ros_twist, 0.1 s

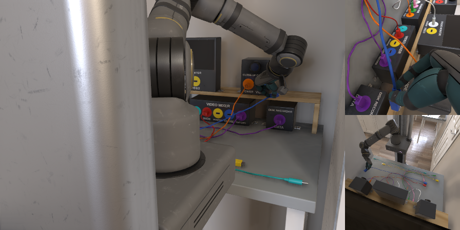R 582 -90 159, 66 -19 -73, 28 96 0, 0, tips 13 30 104, 14 49 105, 5 37 57. Base. Camera -355 -246 363, 84 46 -28, 47 -88 -3

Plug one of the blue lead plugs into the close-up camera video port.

twist: {linear: {x: 0.144, y: 0.131, z: 0.037}, angular: {x: 0.03, y: -0.02, z: 0.60}}
gripper: {position: 0.000}
thumb: {thumb_x: 0.000, thumb_y: 0.000, thumb_z: 0.000}
index: {index_x: 0.000, index_y: 0.000, index_z: 0.000}
middle: {middle_x: 0.000, middle_y: 0.000, middle_z: 0.000}
cmd_vel: {linear: {x: 0.000, y: 0.000}, angular: {z: 0.00}}
